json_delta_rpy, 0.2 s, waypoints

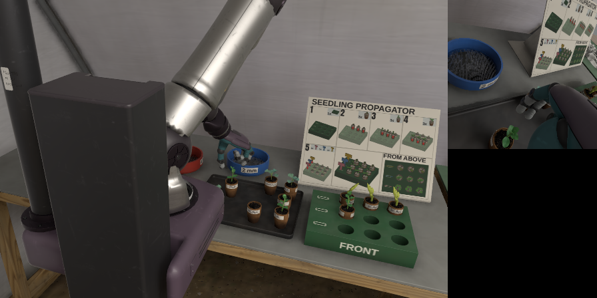R 495 -24 123, 9 8 -99, 67 -75 0, 53, tips 15 13 125, 24 80 126, 6 80 125, -10 41 66, -22 39 60. Base. Camera -483 -274 662, 86 25 -44, 29 -96 3

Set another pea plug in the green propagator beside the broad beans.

{"arm": {"position": {"x": 0.1, "y": -1.0, "z": -55.9}, "thumb": {"thumb_x": 0.1, "thumb_y": 0.1, "thumb_z": 0.0}, "index": {"index_x": 0.0, "index_y": 0.1, "index_z": 0.0}, "ring": {"ring_x": 0.0, "ring_y": 0.0, "ring_z": 0.1}, "little": {"little_x": 0.2, "little_y": 0.0, "little_z": 0.1}}, "base": {"forward": -0.2, "left": -0.4, "turn_left": 0.0}}
